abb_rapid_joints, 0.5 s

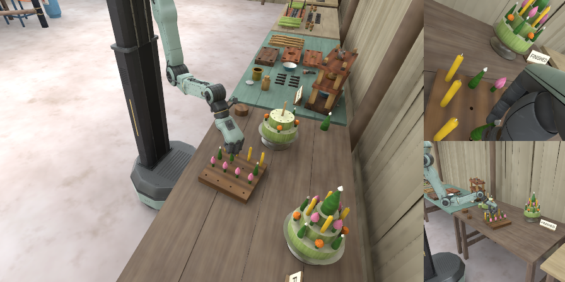R joints 29 12 95 -1 -70 1, 597 -265 111, 0 0 -100, 87 -50 0, 0, tips 20 43 149, 22 67 150, 8 53 81, -13 48 73. Torso joints 713. Base. Camera 864 -994 847, -34 67 -66, 88 47 2
MoveAbsJ [28.9,11.6,95.3,-0.7,-69.8,1.2], vmax, fine, tool0;
g_MoveTo 0.0;
Set_thumb [19.7,43.3,148.8];
Set_index [22.3,67.3,150.5];
Set_middle [8.4,53.0,81.5];
Set_ring [-13.4,48.4,73.2];
Set_torso [713.4];
Set_base [0.0,0.0,0.0];

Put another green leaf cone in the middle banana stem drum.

MoveAbsJ [24.9,15.9,109.7,6.2,-89.2,-8.9], vmax, fine, tool0;
Set_thumb [20.2,49.7,146.7];
Set_index [22.3,60.6,148.8];
Set_middle [8.3,53.0,78.6];
Set_ring [-13.4,50.4,69.1];
